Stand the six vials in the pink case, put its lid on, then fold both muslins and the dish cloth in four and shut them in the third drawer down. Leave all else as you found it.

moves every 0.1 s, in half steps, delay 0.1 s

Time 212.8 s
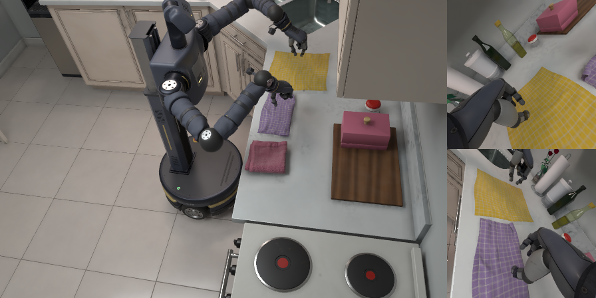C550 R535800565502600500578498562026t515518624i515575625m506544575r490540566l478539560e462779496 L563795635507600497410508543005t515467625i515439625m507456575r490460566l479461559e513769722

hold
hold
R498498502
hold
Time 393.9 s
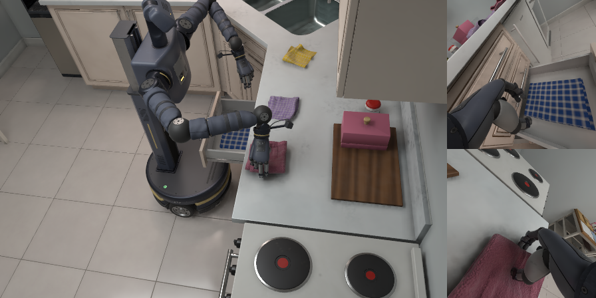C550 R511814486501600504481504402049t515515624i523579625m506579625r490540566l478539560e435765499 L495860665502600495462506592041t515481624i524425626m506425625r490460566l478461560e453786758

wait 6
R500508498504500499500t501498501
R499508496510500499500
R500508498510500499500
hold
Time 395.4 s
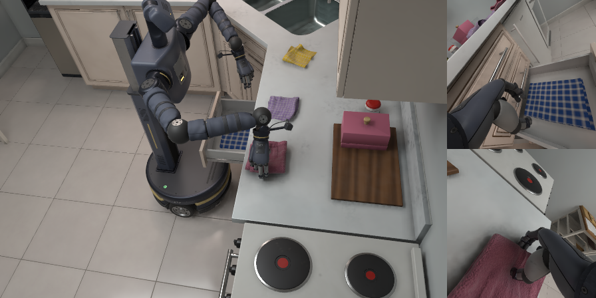C550 R511815486503599510481511402050t515515625i523579625m506579625r490540566l478539560e434766498 L495860665502600495462506592041t515481624i524425626m506425625r490460566l478461560e453786758

R503506508504500499500t500504500i500495500m500495500
R503506506t500504500i500496500m500495500
R501506506502500502500t500504500i500496500m500495500
R501506506504500501500t500504500i500496500m500495500
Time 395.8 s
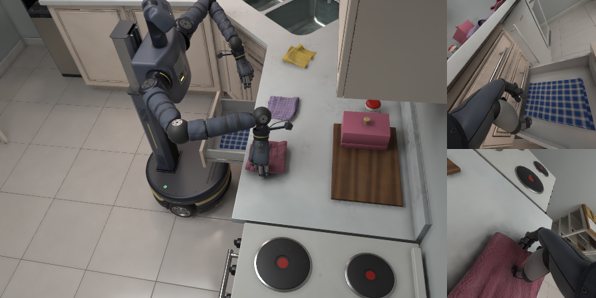C550 R512815487503599513481513403038t515520624i523573625m506573625r490540566l478539560e434766498 L495860665502600495462506592041t515481624i524425626m506425625r490460566l478461560e453786758

R501506506504500499500t500504500i500496500m500495500
R501506506504500499500t500504500i500496500m500495500
R501506506t500504500i500496500m500494500
R501506506t500503500i500496500m500494499
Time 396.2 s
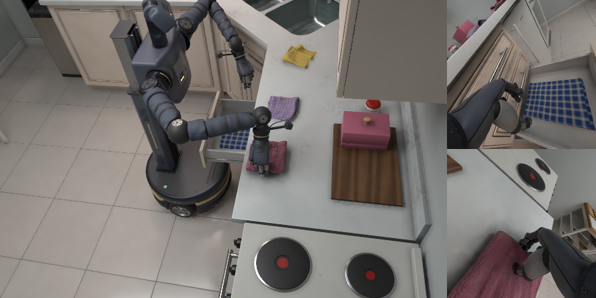C550 R512815488504599516481516403028t515525624i523569625m506567626r490540566l478539560e434766498 L495860665502600495462506592041t515481624i524425626m506425625r490460566l478461560e453786758

R501506506500500500500t500503500i500495500m500494499
R501506506t500503500i500495500m500494499
Rt500503500i500495500
R503506504t500503500i500495500m500494500
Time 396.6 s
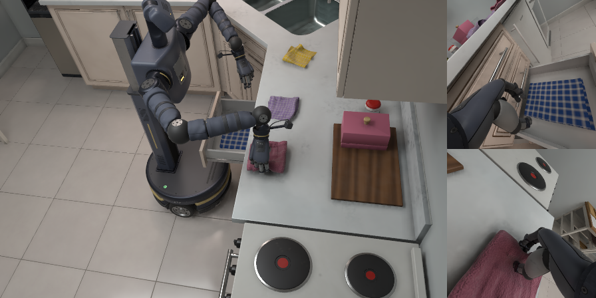C550 R512815489504599516481517403019t515529624i524564626m506562626r490540566l478539560e434766498 L495860665502600495462506592041t515481624i524425626m506425625r490460566l478461560e453786758

R503508504t500504500i500494500
R501508504i500494499m500494499
Rt500499500i500493499m500492499
Ri500493499m500497499
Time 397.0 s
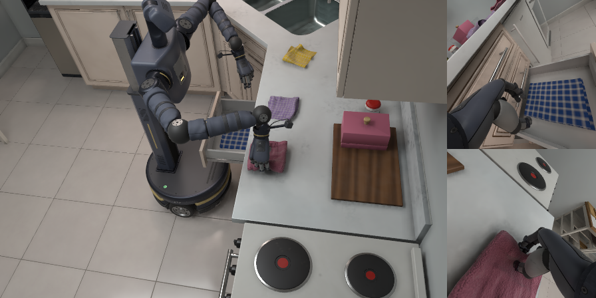C550 R512815490504599516481517403014t515530624i524559626m507559627r490540566l478539560e435766499 L495860665502600495462506592041t515481624i524425626m506425625r490460566l478461560e453786758

Ri500493500
Rt500502500i499493500
Ri499492499
Rt501510498i498493497m499494497r500500499
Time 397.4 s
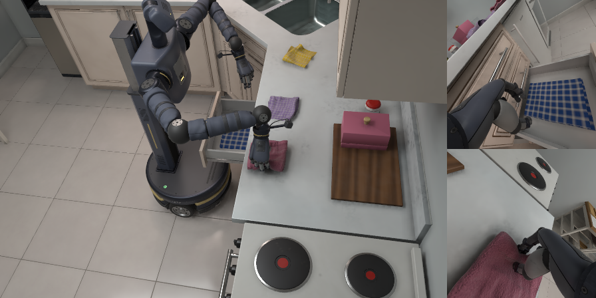C550 R512815490504599516481517403014t515527625i525554627m507557626r490540566l478539560e435766499 L495860665502600495462506592041t515481624i524425626m506425625r490460566l478461560e453786758

Rt503527491i496487494m499486493r500500497l500500498
R500506500t505541482i494480490m498480489l501500497
Rt506543479i494479489m498481489r500500497
R500506498r500500497l501501497
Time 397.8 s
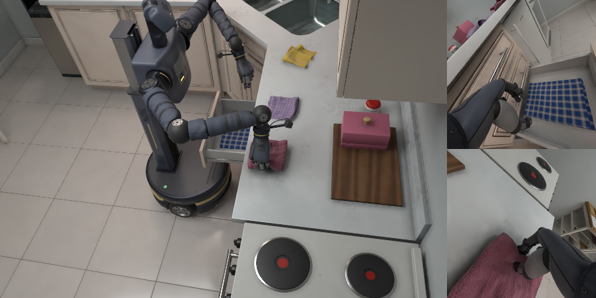C550 R512815490504599517482517403009t515529624i524551626m507553624r490540564l479539558e435766499 L495860665502600495462506592041t515481624i524425626m506425625r490460566l478461560e453786758

Rt506542480i494478490r500500497
Ri494477489m498482489r500500497l500500498
Rt506543479i493477489m498481489r500500497l500500498
Ri492477488m498480489l500500498
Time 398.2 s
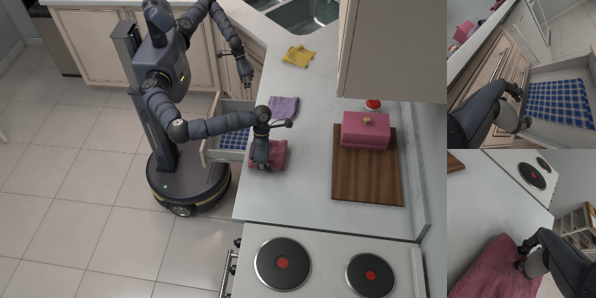C550 R512815490504599516482517403007t515530624i524551626m506552624r490540561l479540555e435766499 L495860665502600495462506592041t515481624i524425626m506425625r490460566l478461560e453786758

R500500500t506544478r500501497l500501498
R500492502498500502500l500501498
R503484504494500503500t505545478m498480488
R503476508492498503500r500501499l500501499
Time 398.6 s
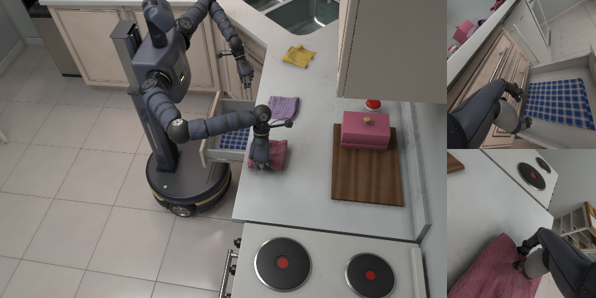C550 R512814490503599516481517403007t515529624i525550626m506551625r490541557l478541552e435766499 L495860665502600495462506592041t515481624i524425626m506425625r490460566l478461560e453786758

R501472510492498503500
R501474510492498501500t506546478r499502499
R501476510492496501500m498480487
R501476510494496501500m498479487
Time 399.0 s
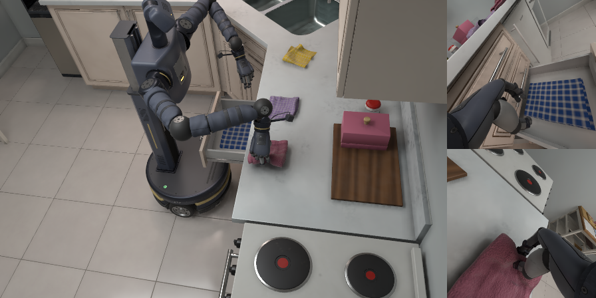C550 R513809492501599511482511402006t515529625i525550626m506551625r490542556l478542551e436763500 L495860665502600495462506592041t515481624i524425626m506425625r490460566l478461560e453786758

R501478510494498501500
R503480510496498501500
R503486508496498501500t505546477
R501492504
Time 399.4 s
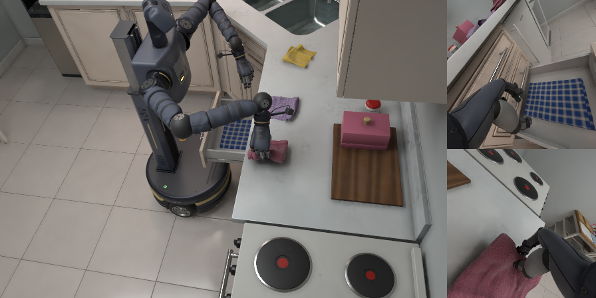C550 R513804494501600507484507401006t516530625i525551626m506552626r490543556l478542551e437761501 L495860665502600495462506592041t515481624i524425626m506425625r490460566l478461560e453786758

R498496502m497478486
hold
hold
hold
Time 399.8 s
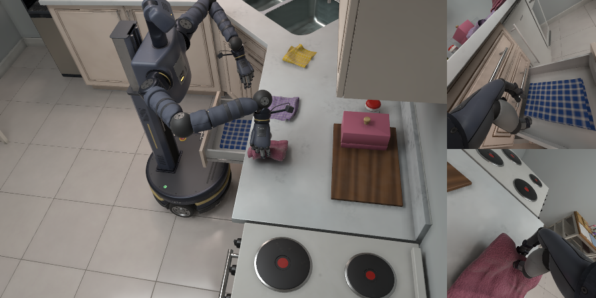C550 R513803495501600505484506401006t516530625i525551626m507552626r490543556l478542551e438760501 L495860665502600495462506592041t515481624i524425626m506425625r490460566l478461560e453786758

hold
R501492504498496500500
R501482510498492500500e499482504
R502470516496490501500e497468508
R503462520496488501500e497462510
R503460524496486501500e498460512
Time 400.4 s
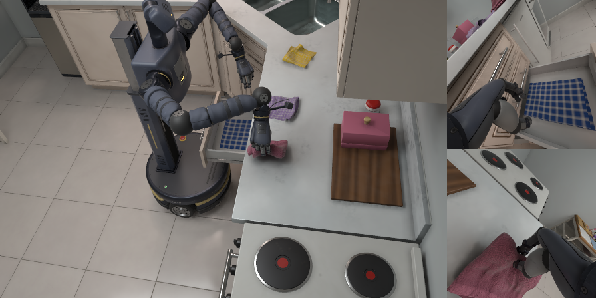C550 R513800496500600504489504401006t516530625i525551626m507552626r490543556l478542551e437757502 L495860665502600495462505592041t515481624i524425626m506425625r490460566l478461560e453786758

R503460522494486499500
R501462522494486499500e495472509
R501464524496486501500e494468511
R500468526498484500500e493472509
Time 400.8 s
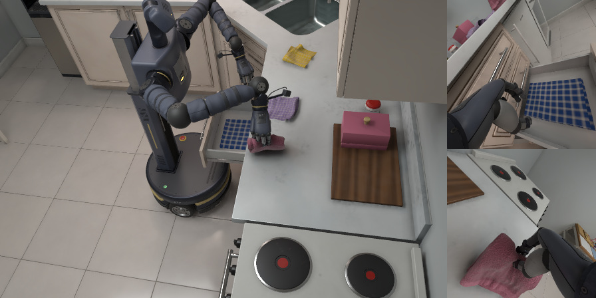C550 R514791501500600500499500400006t516530625i526551626m507551626r490543556l478542551e437750504 L495860665502600495462505592041t515481624i524425626m506425625r490460566l478461560e453786758

R498470527498484500500
R496472527496484499500
R496472529496484499500
R496472529498484500500
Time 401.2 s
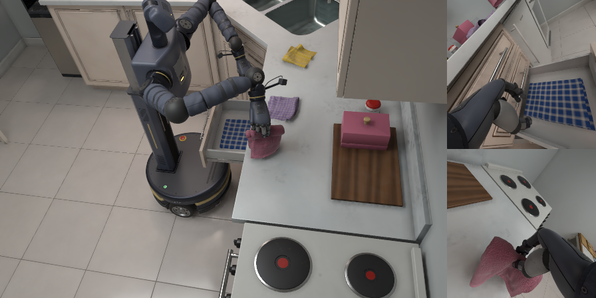C550 R514785507500600498511498401006t517530625i526551626m507551626r490543556l478542551e435745506 L495860665502600495462506592041t515481624i524425626m506425625r490460566l478461560e453786758

R496472529498484500500
R498476525496486501500t504546477
R497480521498488498500
R498486514498490500500
